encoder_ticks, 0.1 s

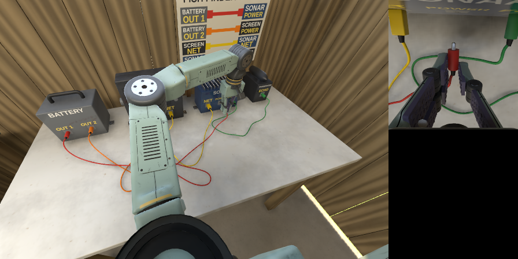R joints -5 103 91 78 81 91 105, 730 -339 864, 7 0 -100, 3 -100 0, 14. Torso joints 591. Base. Head -17 47. Camera 232 -24 1321, 66 -20 -73, -30 -95 0
1992,3217,3079,2939,2972,3085,3239,14,591,0,0,2048,1852,2577

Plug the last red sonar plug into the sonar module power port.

2009,3212,3084,2880,2981,3083,3293,0,591,0,0,2048,1852,2577
